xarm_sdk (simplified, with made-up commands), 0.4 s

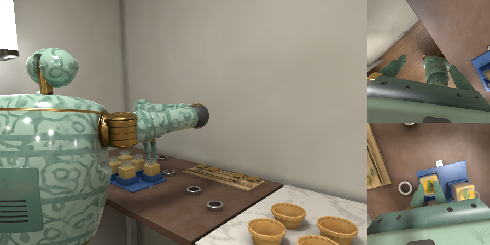R 418 -269 114, -17 -20 -96, -76 65 1, 24. L 481 236 153, 0 -1 -100, 0 -100 1, 110. Base. Camera -772 -491 435, 99 7 -14, 6 -100 -2
right.set_servo_cartesian([418.0, -269.2, 114.1, 179.7, -15.2, -130.2])
right.set_gripper_position(188)
left.set_servo_cartesian([481.3, 236.2, 153.5, 179.6, -0.1, 0.0])
left.set_gripper_position(850)
base.move(0.0, 0.0, 0.0)

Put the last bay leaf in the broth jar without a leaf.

right.set_servo_cartesian([447.8, -322.9, 123.0, 183.3, -10.8, -149.6])
base.move(0.0, -0.1, 0.0)
